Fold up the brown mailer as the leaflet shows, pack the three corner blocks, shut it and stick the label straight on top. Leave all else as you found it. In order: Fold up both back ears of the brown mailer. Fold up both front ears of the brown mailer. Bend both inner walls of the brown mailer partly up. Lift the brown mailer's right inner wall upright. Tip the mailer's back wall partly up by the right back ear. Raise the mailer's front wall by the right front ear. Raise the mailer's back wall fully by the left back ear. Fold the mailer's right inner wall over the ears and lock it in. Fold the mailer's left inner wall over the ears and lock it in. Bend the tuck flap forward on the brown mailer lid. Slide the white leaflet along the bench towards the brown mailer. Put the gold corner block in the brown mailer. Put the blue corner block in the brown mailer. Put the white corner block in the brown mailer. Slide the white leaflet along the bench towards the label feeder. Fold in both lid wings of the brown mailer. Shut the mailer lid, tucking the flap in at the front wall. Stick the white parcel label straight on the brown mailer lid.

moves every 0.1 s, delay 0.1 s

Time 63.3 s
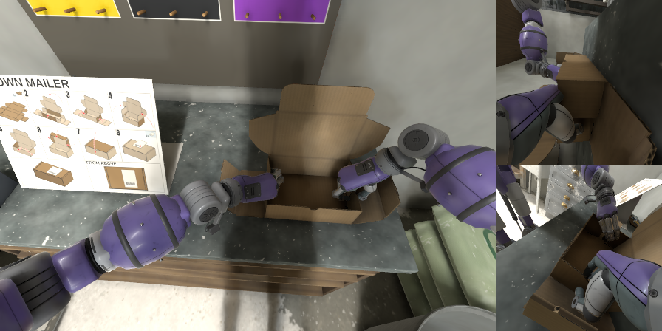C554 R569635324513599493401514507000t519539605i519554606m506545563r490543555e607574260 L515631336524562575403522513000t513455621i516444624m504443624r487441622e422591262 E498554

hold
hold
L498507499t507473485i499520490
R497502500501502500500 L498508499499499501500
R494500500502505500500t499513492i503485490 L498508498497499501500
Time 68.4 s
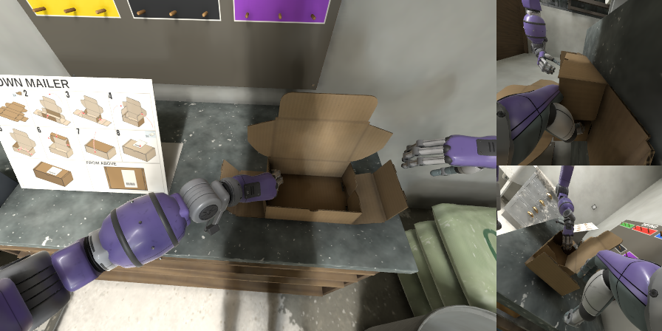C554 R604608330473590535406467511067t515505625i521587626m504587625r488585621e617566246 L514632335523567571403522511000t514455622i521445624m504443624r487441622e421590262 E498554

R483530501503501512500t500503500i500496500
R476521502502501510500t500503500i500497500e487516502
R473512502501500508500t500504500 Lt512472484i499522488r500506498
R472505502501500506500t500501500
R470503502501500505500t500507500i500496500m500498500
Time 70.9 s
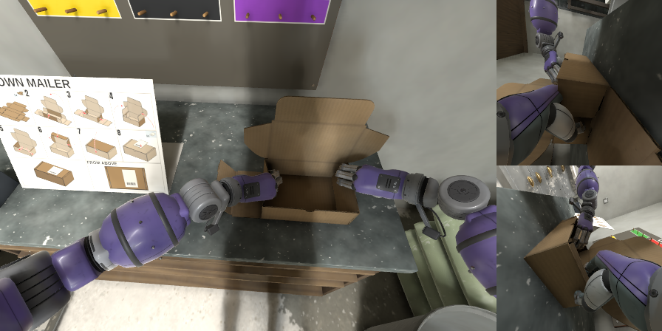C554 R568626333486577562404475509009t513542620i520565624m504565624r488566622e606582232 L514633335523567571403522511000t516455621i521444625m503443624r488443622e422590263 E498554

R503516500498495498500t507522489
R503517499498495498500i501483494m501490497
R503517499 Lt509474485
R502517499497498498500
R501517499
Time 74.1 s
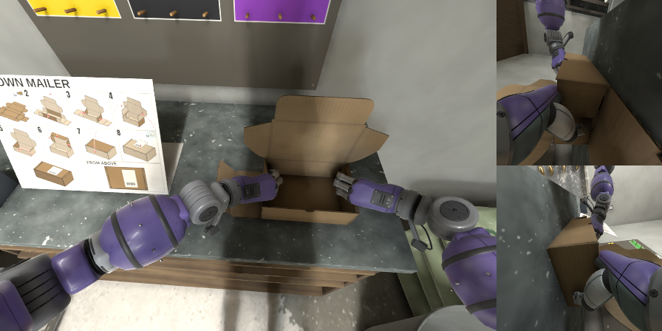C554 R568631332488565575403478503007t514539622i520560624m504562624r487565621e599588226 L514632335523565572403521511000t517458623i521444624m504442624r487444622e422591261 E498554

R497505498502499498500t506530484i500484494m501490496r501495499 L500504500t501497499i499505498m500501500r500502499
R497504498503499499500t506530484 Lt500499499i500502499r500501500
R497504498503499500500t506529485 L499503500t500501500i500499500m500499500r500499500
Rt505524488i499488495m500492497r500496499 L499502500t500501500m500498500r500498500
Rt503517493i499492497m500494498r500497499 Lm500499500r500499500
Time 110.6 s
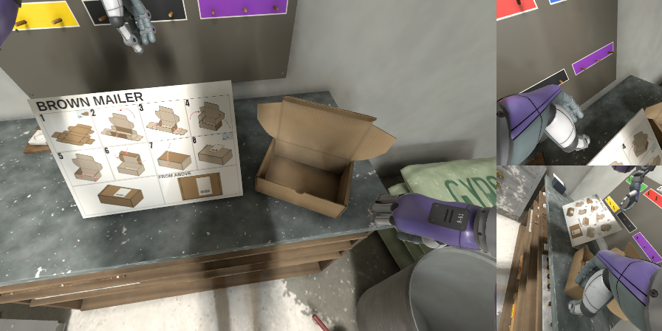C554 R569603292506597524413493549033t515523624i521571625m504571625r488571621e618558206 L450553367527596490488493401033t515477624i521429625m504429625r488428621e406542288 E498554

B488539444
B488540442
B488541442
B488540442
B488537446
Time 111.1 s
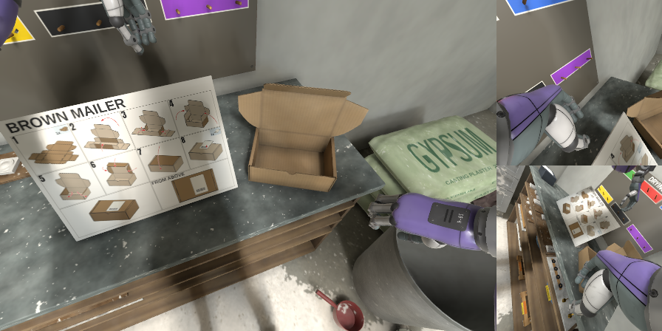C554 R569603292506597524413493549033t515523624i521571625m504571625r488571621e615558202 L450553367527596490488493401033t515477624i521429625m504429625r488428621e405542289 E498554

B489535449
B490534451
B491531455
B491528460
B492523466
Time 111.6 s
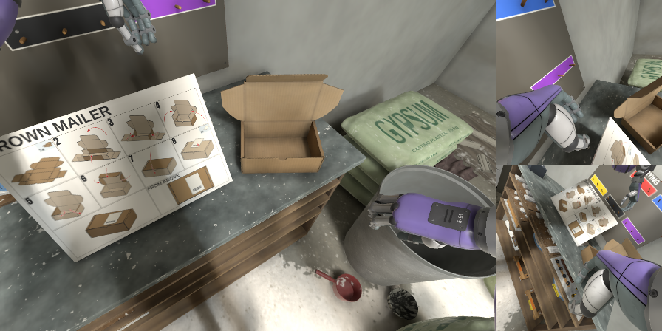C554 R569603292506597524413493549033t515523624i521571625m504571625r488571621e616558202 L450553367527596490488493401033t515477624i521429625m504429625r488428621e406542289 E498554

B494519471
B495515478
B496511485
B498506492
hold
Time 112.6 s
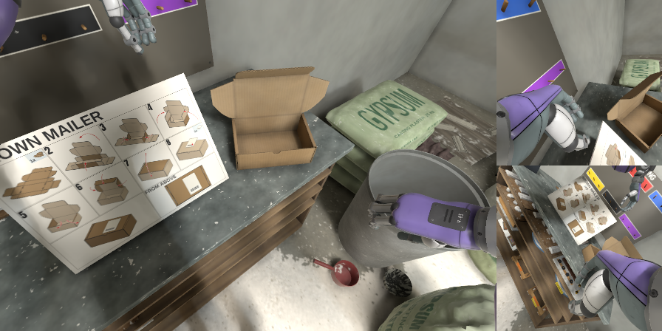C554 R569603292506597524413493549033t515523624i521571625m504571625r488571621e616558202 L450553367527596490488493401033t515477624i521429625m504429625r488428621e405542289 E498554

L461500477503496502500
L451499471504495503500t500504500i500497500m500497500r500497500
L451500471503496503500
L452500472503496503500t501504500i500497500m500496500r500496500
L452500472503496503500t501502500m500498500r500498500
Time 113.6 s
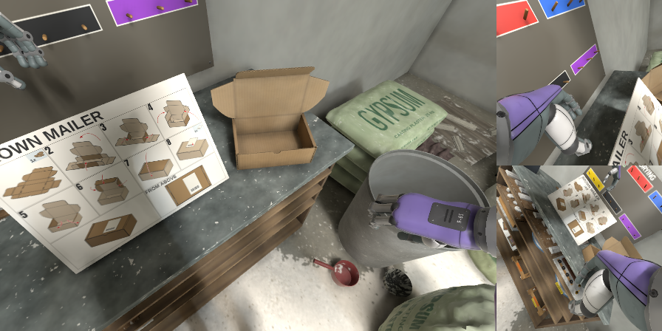C554 R569603292506597524413493549033t515523624i521571625m504571625r488571621e616558202 L404554341518598504504504400049t515485624i521421626m504421626r487420622e379538250 E498554

L450514481500495502500t500502500i500498500m500498500r500498500
L450519486498495502500t500504500i500496500m500496500r500496500
L452524491497496501500t500502500i500498500m500498500r500498500
L454528495496496500500t500504500i500496500m500496500r500496500
L453532497495496500500t500502500i500498500m500498500r500498500
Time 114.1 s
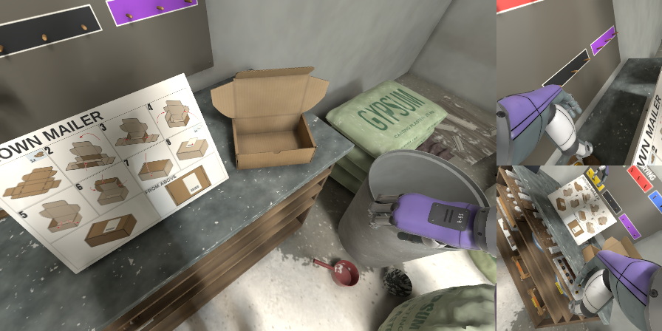C554 R569603292506597524413493549033t515523624i521571625m504571625r488571621e616558202 L378563333515599504511502401058t515489624i521417626m504416626r487416622e376526233 E498554

L455535499495496501500t500504500i500496500m500496500r500496500
L458536500496496501500t500502500i500498500m500498500r500498500
L462540500496496502500t500504500i500496500m500496500r500496500e503518514
L468544501497496503500i500498500m500498500r500498500
L475548502499497505500t500504500i500497500m500497500r500497500
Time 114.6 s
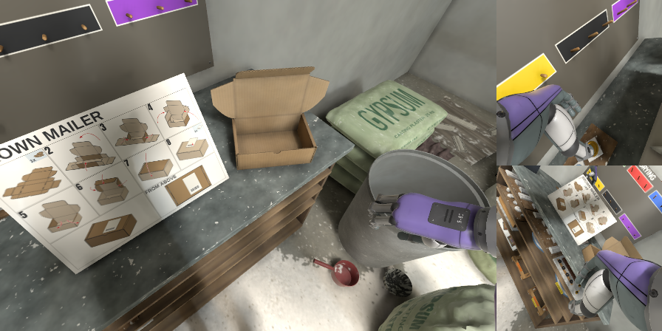C554 R569603292506597524413493549033t515523624i521571625m504571625r488571621e616558202 L356582332515599497518494402067t515494624i521412626m503412626r487411622e377534239 E498554

L483552502500498505500
L491554503502498506500t500503500i500497500m501497500r500497500
L497555504503498507500
L500555504503498507500t500503500i500497500m500497500r500497500
L500551503503498507500
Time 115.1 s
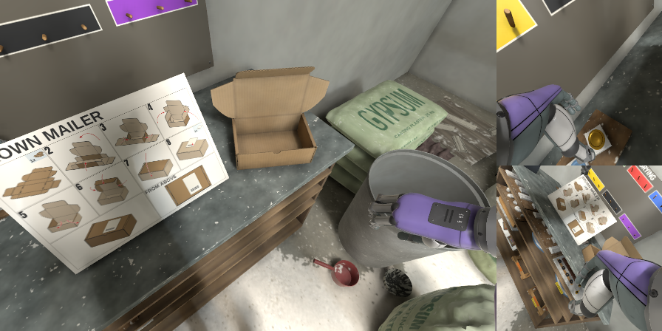C554 R569603292506597524413493549033t515523624i521571625m504571625r488571621e616558202 L349610333505600499523498403074t515498624i521408626m504408626r487408622e379544243 E498554

L501534502
hold
hold
hold
hold
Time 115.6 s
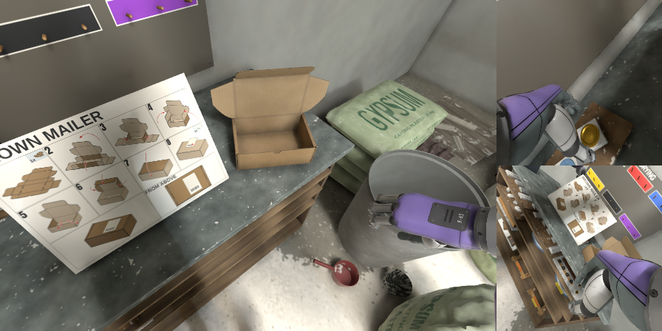C554 R569603292506597524413493549033t515523624i521571625m504571625r488571621e616558202 L349621334500600502524502403078t515500624i521407626m504407626r487406622e381551245 E498554

hold
hold
L500499500
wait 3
L501515499t500499500r500503500
L501529499500501500500t501494501i500502500m500501500r500505500
L501533499t500497500i500501500m500502500r500502500
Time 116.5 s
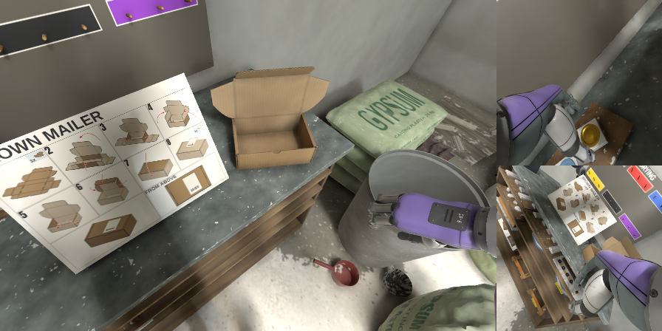C554 R569603292506597524413493549033t515523624i521571625m504571625r488571621e616558202 L349622334500600502524502403078t515500624i521407626m504406626r487407622e381551245 E498554

L500525500t500495500i500504500m500505500r500503500
L500514500i500504500r500502500
Lm500504500
Lt500496500i500501500m500501500
Lt500488500i500504500m500503500r500503500
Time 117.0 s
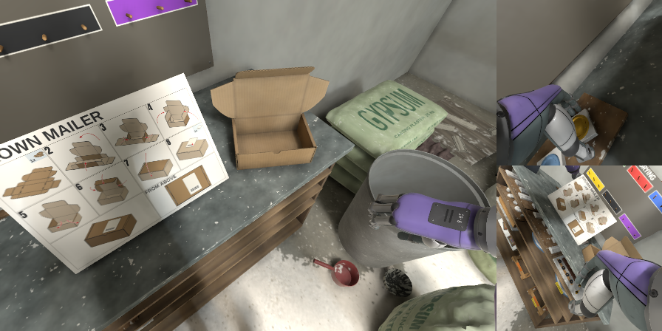C554 R569603292506597524413493549033t515523624i521571625m504571625r488571621e616558202 L349633334500600501523501403069t515495624i521411626m504411625r487412622e385558249 E498554

Lt501481499i500508500m500505499
Lt501480499i500509500m500506499r500504500
L501502500t501482498i500509499m500507499r500504500
Lt501485498i500511499m500507500r500508500
Lm500507500
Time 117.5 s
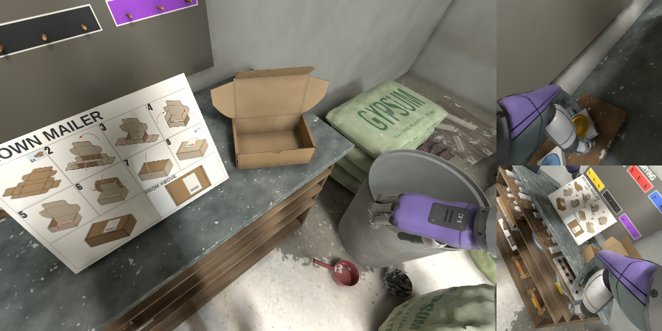C554 R569603292506597524413493549033t515523624i521571625m504571625r488571621e616558202 L349633334500600501523501403052t515484624i521417625m504416625r487416622e385558248 E498554

Lt501484497i500511499m500507499r500502500
Lr500502500
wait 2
L501479500
L501456500500501499500
L499440499499501498500e484463487
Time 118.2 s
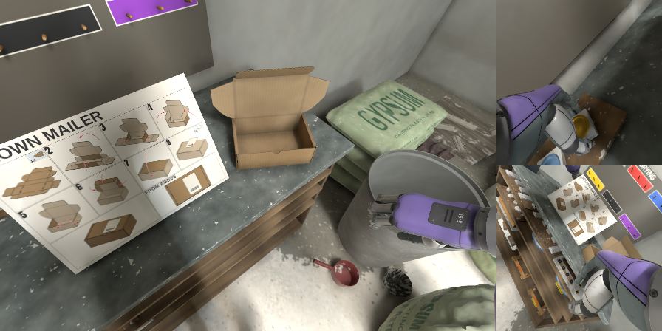C554 R569603291506597524413493549033t515523624i521571625m504571625r488571621e616558202 L350631334500600501523501403051t516484624i521418625m504418625r487418622e384556247 E498554

L500440497498501495500
L500441496497501494500
L502444497497501493500
L507445498498502494500
L514445498499503494500
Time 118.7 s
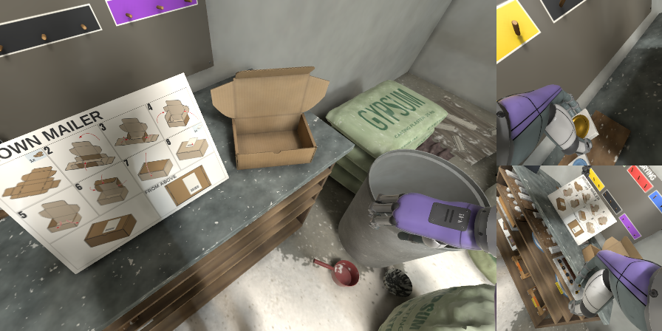C554 R569602291506597524413493549033t515523624i521571625m504571625r488571621e616558202 L350601332508600498521496402051t516484624i521418625m504418625r487418622e378541242 E498554

L524450498501505495500
L532455500502506497500
L540463501504508498500
L545468502505508499500
L548472502505508499500
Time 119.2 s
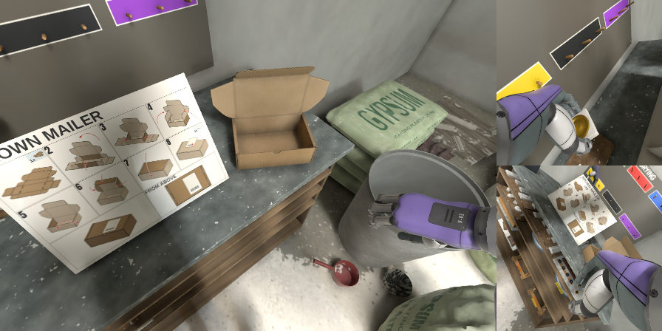C554 R569603291506597524413493549033t515523624i521571625m504571625r488571621e616558202 L364576332514599499512498401051t516484624i521418625m504418625r487418622e376531237 E498554

L549473502506509500500
L549473503506509500500
L550473503506509500500t499483497
L550473503506509499500
L551474502506509499500
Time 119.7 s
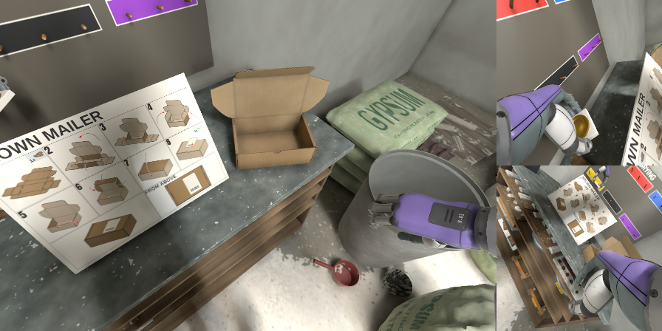C554 R569603291506597524413493549033t515523624i521571625m504571625r488571621e616558202 L389561334514599507497508400051t516484624i521418625m504418625r487418622e376525233 E498554

L551478502505507499500
L553483502504507499500
L555490503503506499500e503518522
L555497502502504499500e505519525
L556504501501503498500
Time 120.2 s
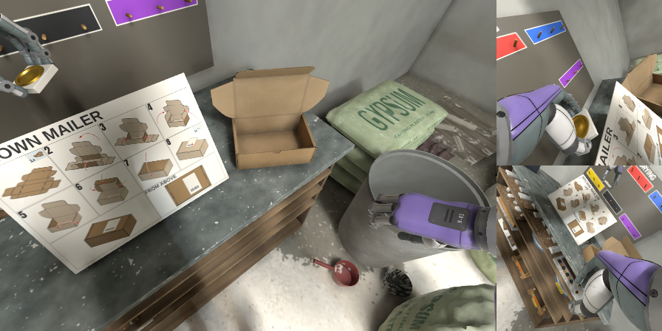C554 R569603291506597524413493549033t515523624i521571625m504571625r488571621e616558202 L417551335516598513484516403051t515484624i521418625m504418625r487418622e377531240 E498554

L554511501499502497500
L553515501498501497500
L553518501498500497500
L553519501498500497500
L554519500498500497500
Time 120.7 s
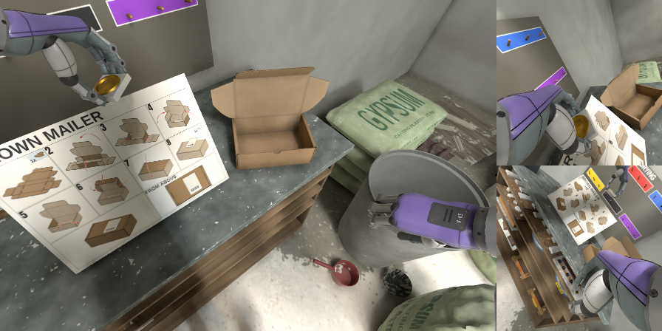C554 R569603292506597524413493549033t515523624i521571625m504571625r488571621e616558202 L445557336520597512482516403051t515484624i521418625m504418625r487418622e383544257 E498554

L553519500498500498500
L552518501498499498500
L552519502498499498500
L552521504498499498500
L550524508498498500500e539517530
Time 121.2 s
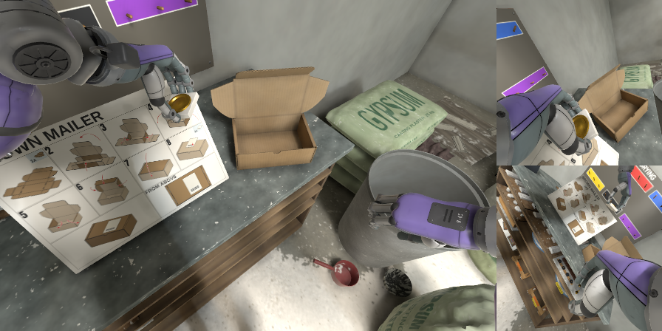C554 R569603292506597524413493549033t515523624i521571625m504571625r488571621e616558202 L473567337524597508483512402051t515484624i521418625m504418625r487418622e398557275 E498554

L548526512498496502500e542514529
L545528516497495503500
L543530521497493504500
L538533525498492506500
L536534527498491508500
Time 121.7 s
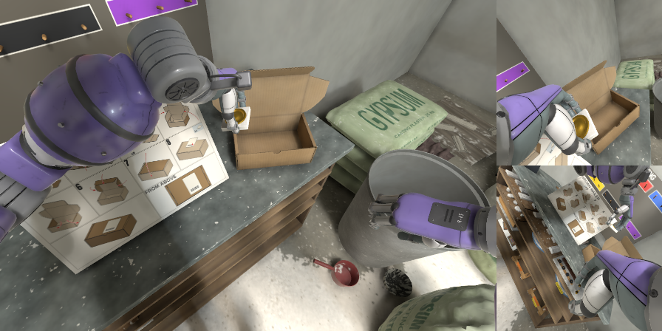C554 R569603292506597524413493549033t515523624i521571625m504571625r488571621e616558202 L498581344520598505491507401051t515484624i521418625m504418625r487418622e421564289 E498554

L534534529498491508500
L534535531498491508500
L532536531498491508500
L530536531499491507500
L521539533499493505500e548491504
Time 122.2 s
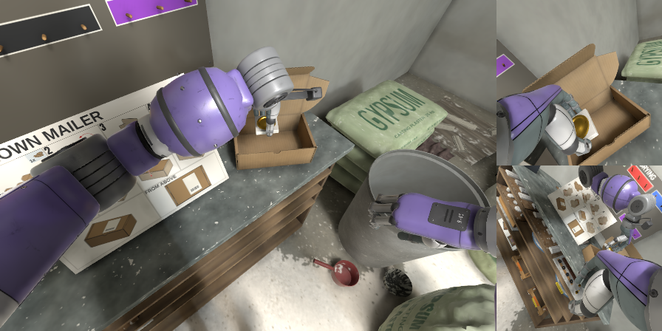C554 R569603291506597524413493549033t515523624i521571625m504571625r488571621e616558202 L515599359506600502506502400051t515484624i521418625m504418625r487418622e448566297 E498554

L510538533500496503500t501483497i499509499m501505499r501502499e534486504
L501526523e518489504
Le506497502
L498501502
hold
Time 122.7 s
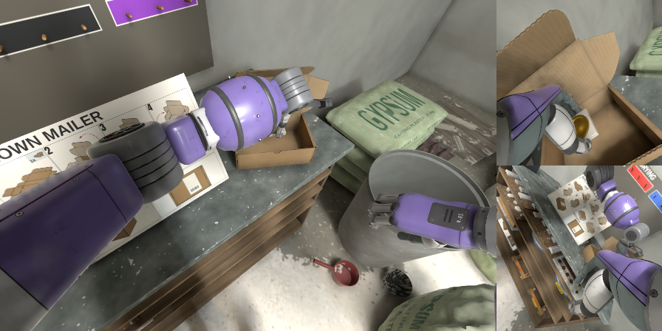C554 R569603292506597524413493549033t515523624i521571625m504571625r488571621e616558202 L521613371500600502513502401051t515484624i521418625m504418625r488418621e464561299 E498554

L499504500
L500520500e502499500
L500537499e507499500
L500542500e511504496
L500538500e514509493
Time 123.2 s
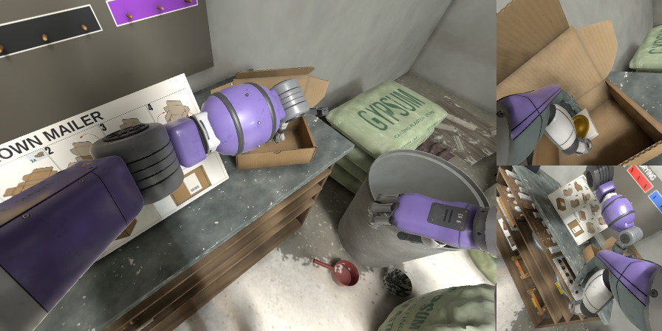C554 R569603292506597524413493549033t515523624i521571625m504571625r488571621e616558202 L521621371500600502513502401051t515484624i521418625m504418625r488418621e466561299 E498554

L500529499
L500519500
L500510500
hold
hold
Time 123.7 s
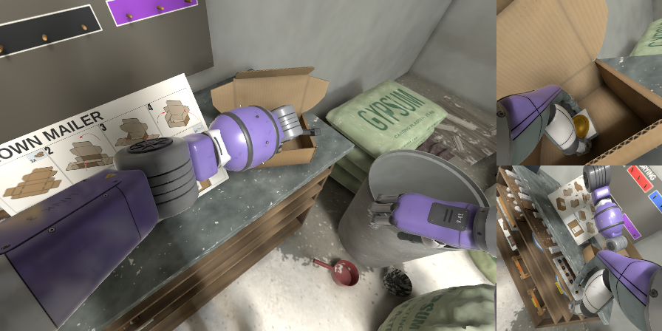C554 R569603292506597524413493549033t515523624i521571625m504571625r488571621e616558202 L521634371500600502513502401051t515484624i521418625m504418625r488418621e471565296 E498554

Lt500485498
Lt500487499i500508500r500501500
L500500500t500491499i500506500m500504500
Lt500497500i500502500m500501500
L500499500t500500499i500499500m500499500r500499500
Lt500501500i500499500m500499500
Lt500501500i500498500m500498500r500497500
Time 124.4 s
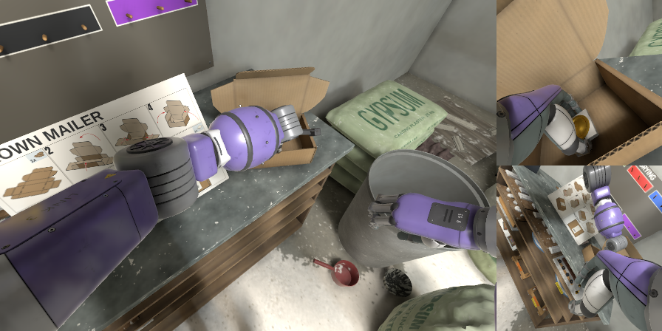C554 R569603292506597524413493549033t515523624i521571625m504571625r488571621e616558202 L521634371500600502513502401054t515486624i521417625m504417625r488417621e471565296 E498554

Lt500502500i500497500m500497500r500497500
Lt500502500r500498500
Lt500503500i500499500m500499500
Lt500504500i500499500m500499500r500499500
L500499500t500505500i500498500m500499500r500497500
hold
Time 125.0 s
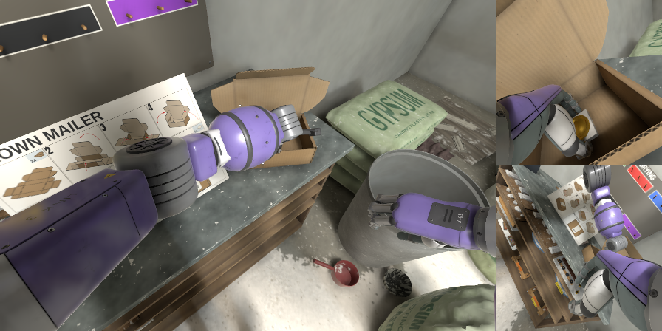C554 R569603292506597524413493549033t515523624i521571625m504571625r488571621e616558202 L521634371500600502513502401061t515490624i521414626m504414625r488414621e471565296 E498554

L500499500i500499500m500499500
L500497499
L501481497
L501464495e480486512
L500455493e477478515
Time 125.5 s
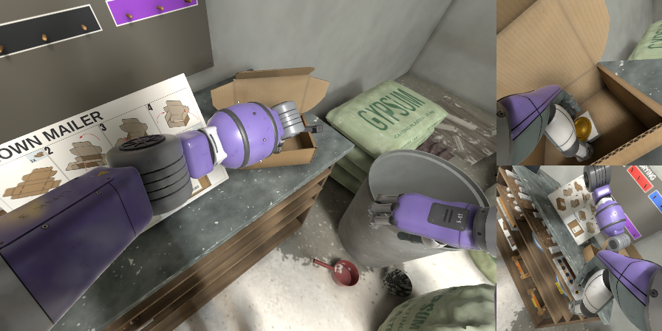C554 R569603292506597524413493549033t515523624i521571625m504571625r488571621e616558202 L522629370500600502513502401065t515493624i521413626m504413625r488412621e469564297 E498554

L499456491e480479513
L497454489499501500500
L493455486499502498500
L483457481501505496500
L474462474501507494500
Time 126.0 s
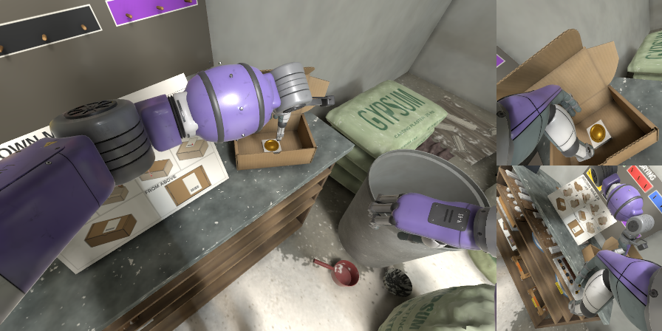C554 R569603292506597524413493549033t515523624i521571625m504571625r488571621e616558202 L520605364502600502511502401065t515493624i521413626m504413625r488412621e456555303 E498554

L467464470502509493500
L467466470502509493500
L467467470501509492500
L466467470501509492500
L463468472502509493500
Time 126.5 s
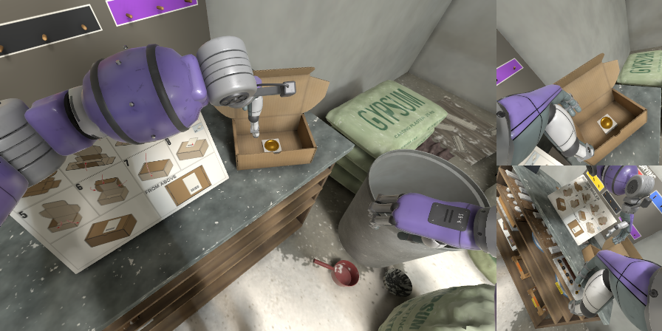C554 R569603292506597524413493549033t515523624i521571625m504571625r488571621e616558202 L504587349516599505496506400065t515493624i521413626m504413625r488412621e427552298 E498554

L461469474502508494500
L458471479502506496500
L455472483501505497500
L452474488501504498500e456479464
L449477492502503500500e460477461
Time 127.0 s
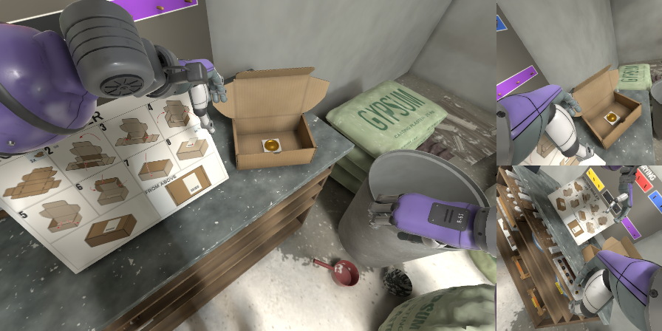C554 R569603292506597524413493549033t515523624i521571625m504571625r488571621e616558202 L483571338524597507485511402065t515493624i521413626m504413625r488412621e401546284 E498554

L449480496502502501500
L449481499502501502500
L447482500502500503500
L449482500502500503500
L449482500502500502500
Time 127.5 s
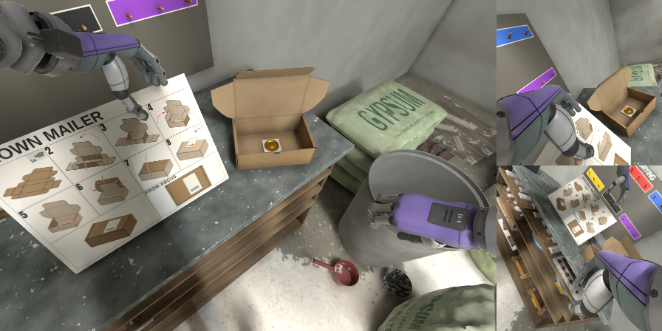C554 R569603292506597524413493549033t515523624i521571625m504571625r488571621e616558202 L456561336522597511482515403065t515493624i521413626m504413625r488412621e384536263 E498554

L447482500502500502500
L448483499502500503500
L446483499
L446488499501499502500
L446494498501497502500t500501500m500499500
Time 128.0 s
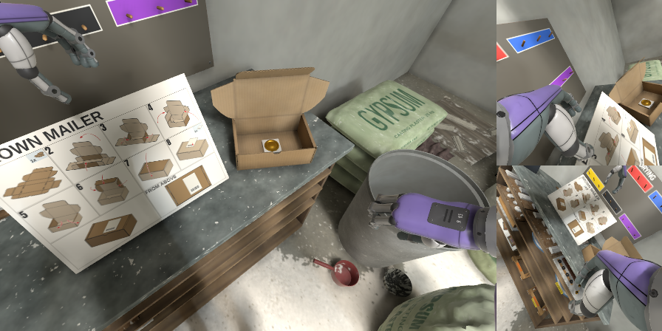C554 R569603292506597524413493549033t515523624i521571625m504571625r488571621e616558202 L428552336518597514482518403065t515493624i521413626m504413625r488412621e377529245 E498554

L446501496500495503500
L446506495499494503500i500499500
L448513493498493502500
L449517493498491501500t500501500r500499500
L449521492497490501500
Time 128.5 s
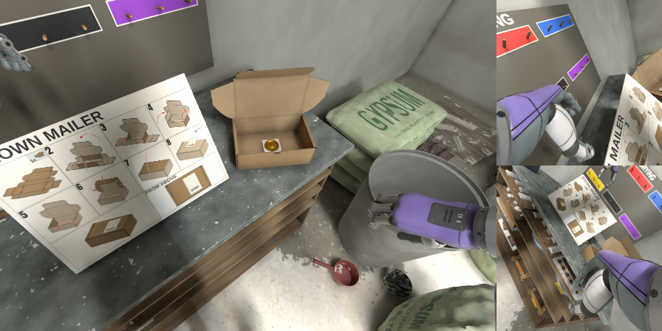C554 R569603292506597524413493549033t515523624i521571625m504571625r488571621e616558202 L400554333513598515490516402067t515494624i521412626m504412625r488412621e376525232 E498554

L450522492497491502500m500499500e499499487
L451522492497491502500
L451522493498490502500t500501500i500499500
L450524492497490502500
L452524492497491501500t500501500i500499500m500499500r500499500
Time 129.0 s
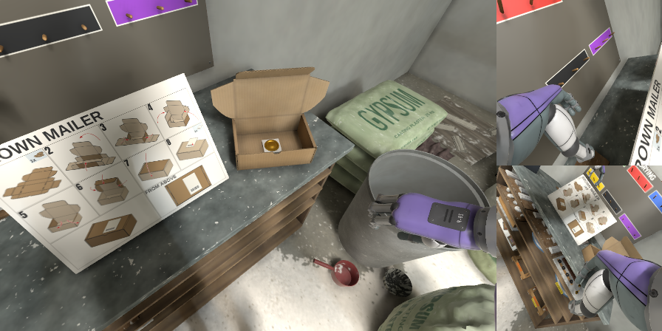C554 R569603292506597524413493549033t515523624i521571625m504571625r488571621e616558202 L374566329509599512507511401068t515495624i521411626m504411625r488411621e376523225 E498554

L454529492497491501500
L456533493497491502500t500502500i500499500m500498500r500498500
L461538493497492502500
L465541494497493502500t500502500i500498500m500498500r500498500
L470545495498494503500
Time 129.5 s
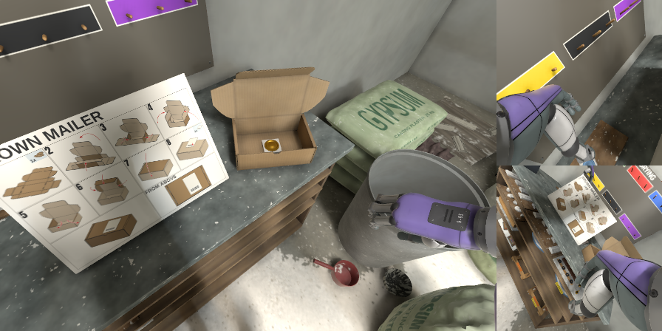C554 R569603292506597524413493549033t515523624i521571625m504571625r488571621e616558202 L352582324505600507522506403071t515497624i521410626m504410625r488409621e376524227 E498554

L473549495498495503500t500502500i500498500m500498500r500498500
L477550495498495502500
L478551495497495502500t500502500i500498500m500498500r500498500
L478551495497495503500
L480547496498496502500
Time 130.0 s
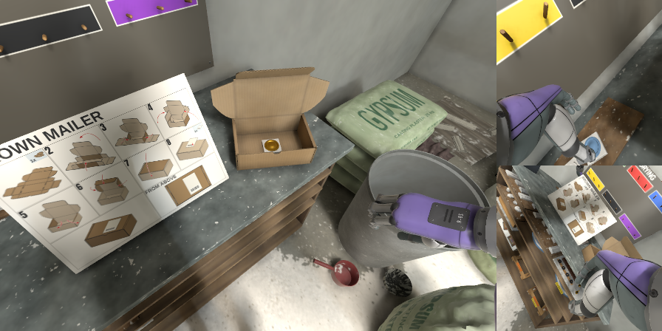C554 R569603292506597524413493549033t515523624i521571625m504571625r488571621e616558202 L338608321501600503531502405076t515499624i521408626m504407625r488407621e376532235 E498554

L487530497499497501500
L495512499499499501500
hold
hold
hold
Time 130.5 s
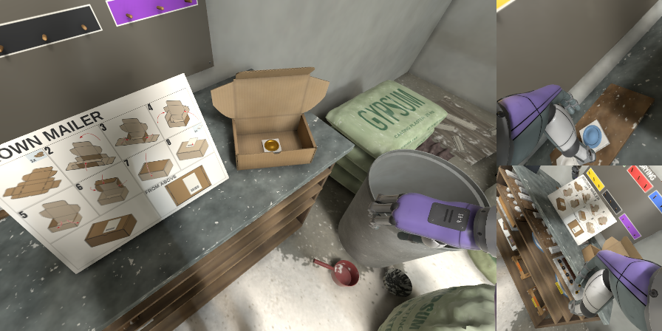C554 R569603292506597524413493549033t515523624i521571625m504571625r488571621e616558202 L334618320500600501534501406077t515499624i521407626m504407625r488406621e378538242 E498554

hold
L500515500t500497500m500501500r500502500
L501528500t500493500i500502500m500502500r500504500
L502530500t500497500i500504500m500504500
L500523500t500495500i500502500m500502500r500504500
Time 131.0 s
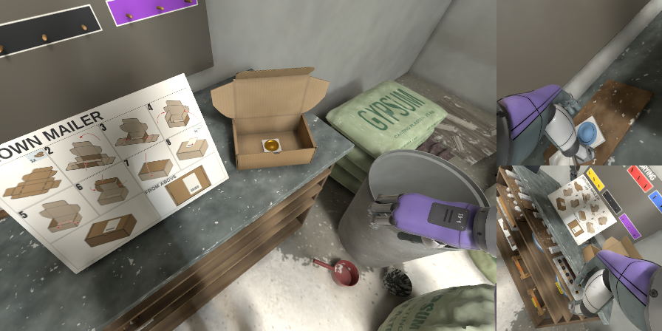C554 R569603292506597524413493549033t515523624i521571625m504571625r488571621e616558202 L334626320500600501534501406072t515495624i521408626m504408625r488409621e379542244 E498554

L500519500t500499500m500502500
L500515500t500498500
L500509500t500492500i500504500m500503500
L500503500t500501500i500501500
Lt500498500m500501500
